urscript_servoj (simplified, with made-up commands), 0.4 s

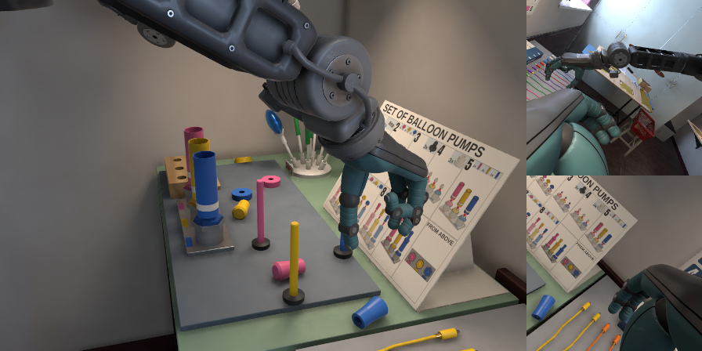R joints 54 90 -85 103 82 -23 0, 464 -488 1015, 0 -1 -100, 97 26 0, 59, tips 15 10 124, 24 84 125, 6 84 125, -10 40 66. L joints 48 13 -60 86 114 -73 15, 349 -140 1199, -92 -27 -30, -31 94 13, 61, tips 15 -9 124, 24 -85 125, 6 -85 125, -10 -40 66. Torso joints 532. Base. Camera 209 -912 1285, 25 89 -38, 96 -27 -1
right: servoj([0.9377, 1.5719, -1.4773, 1.7893, 1.4320, -0.3987, -0.0024])
right: rq_move(98)
right: set_thumb([0.015, 0.010, 0.124])
right: set_index([0.024, 0.084, 0.125])
right: set_middle([0.006, 0.084, 0.125])
right: set_ring([-0.010, 0.040, 0.066])
left: servoj([0.8456, 0.2236, -1.0388, 1.5042, 1.9863, -1.2780, 0.2588])
left: rq_move(92)
left: set_thumb([0.015, -0.009, 0.124])
left: set_index([0.024, -0.085, 0.125])
left: set_middle([0.006, -0.085, 0.125])
left: set_ring([-0.010, -0.040, 0.066])
set_torso([0.532])
set_base([0.000, 0.000, 0.0000])

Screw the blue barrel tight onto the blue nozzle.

right: rq_move(97)
right: set_thumb([0.015, 0.009, 0.124])
left: servoj([0.9004, 0.2852, -1.2566, 1.6671, 1.5890, -1.2219, 0.5236])
left: set_thumb([0.014, -0.008, 0.124])
left: set_index([0.024, -0.084, 0.125])
left: set_ring([-0.010, -0.040, 0.065])
